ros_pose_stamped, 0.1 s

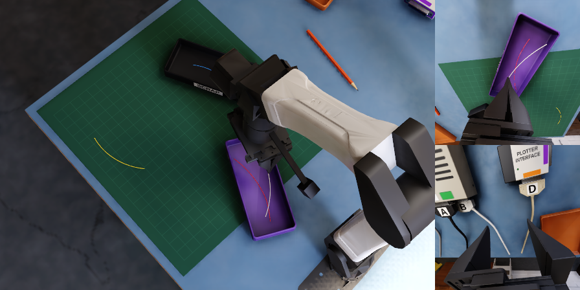R 397 -296 114, -3 -5 -100, -5 100 -5, 75. L 267 288 60, 0 -1 -100, 37 93 -1, 0. Camera 97 587 1032, 25 -26 -93, -72 -69 0
right_pose: {position: {x: 0.3972, y: -0.2962, z: 0.1135}, orientation: {x: 0.027, y: -0.999, z: 0.027, w: 0.017}}
right_gripper: {position: 0.0750}
left_pose: {position: {x: 0.2668, y: 0.2877, z: 0.0600}, orientation: {x: 0.186, y: 0.983, z: -0.005, w: 0.003}}
left_gripper: {position: 0.0000}

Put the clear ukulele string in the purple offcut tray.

right_pose: {position: {x: 0.3971, y: -0.2962, z: 0.1135}, orientation: {x: 0.027, y: -0.999, z: 0.027, w: 0.017}}
left_pose: {position: {x: 0.2631, y: 0.2888, z: 0.0302}, orientation: {x: 0.204, y: 0.979, z: -0.003, w: 0.003}}
